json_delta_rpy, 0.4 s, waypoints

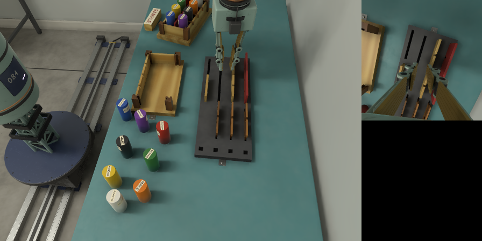R 988 64 80, -1 0 -100, 98 17 -1, 27. Camera 968 -684 775, -13 56 -82, 99 14 -5

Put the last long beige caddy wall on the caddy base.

{"arm": {"position": {"x": 28.7, "y": -7.0, "z": -4.9}, "rotation": {"roll": 0.0, "pitch": -1.0, "yaw": -8.8}}}
